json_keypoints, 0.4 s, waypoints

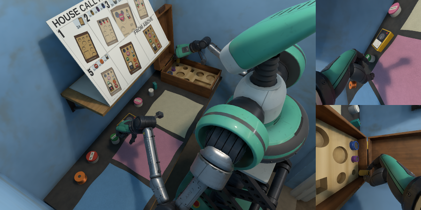R 581 -361 99, 50 -36 -79, 63 78 5, 5, tips 15 33 124, 15 62 125, 7 45 63, -10 42 56, -22 42 51. L 445 261 85, 4 26 -96, -99 16 1, 18, tips 15 -24 124, 15 -70 125, 6 -43 74, -10 -40 66, -21 -39 60. Base. Camera 7 572 912, 41 -51 -76, -80 -60 -3
{"right": {"points": [521.2, -318.6, 193.6, 573.3, -371.0, 98.3, 589.0, -351.5, 99.4], "thumb": [15.4, 33.4, 124.2], "index": [15.3, 62.0, 125.0], "middle": [6.5, 44.9, 62.6], "ring": [-10.4, 42.4, 55.8], "little": [-22.2, 42.3, 50.6]}, "left": {"points": [440.1, 229.6, 201.2, 425.8, 264.0, 85.5, 463.4, 257.8, 85.3], "thumb": [15.1, -23.5, 124.3], "index": [15.5, -70.1, 125.1], "middle": [6.2, -43.2, 74.2], "ring": [-9.8, -39.9, 65.9], "little": [-21.3, -38.7, 59.5]}, "base": [0.0, 0.0, 0.000]}

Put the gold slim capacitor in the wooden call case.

{"right": {"points": [521.8, -323.5, 178.7, 576.4, -371.4, 82.7, 589.2, -356.1, 84.4], "thumb": [16.9, 49.1, 118.9], "index": [17.5, 46.7, 119.5], "ring": [-10.6, 42.6, 55.8], "little": [-21.8, 42.3, 50.5]}, "left": {"points": [440.0, 229.6, 201.2, 425.7, 264.0, 85.5, 463.4, 257.8, 85.3], "thumb": [15.2, -23.5, 124.3], "index": [15.3, -70.1, 125.3], "middle": [6.2, -43.3, 74.4], "ring": [-9.9, -40.1, 65.2], "little": [-21.1, -38.8, 59.1]}}
